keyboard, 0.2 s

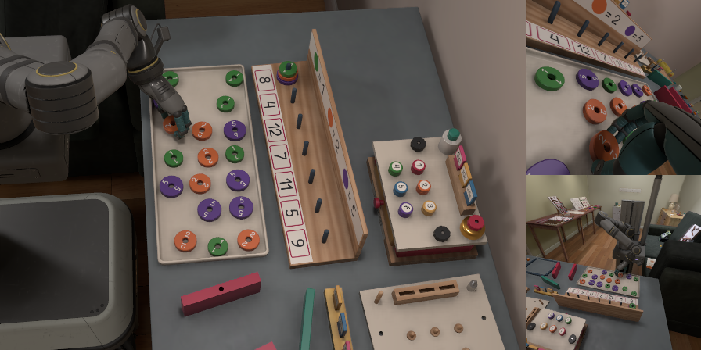R -101 1197 821, 0 100 0, 67 0 -74, 33, tips 12 17 104, 18 63 105, 3 62 105. Base. Camera 1226, 5 86 51, 100 -6 0

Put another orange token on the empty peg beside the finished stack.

> d25 r24 w7 x15
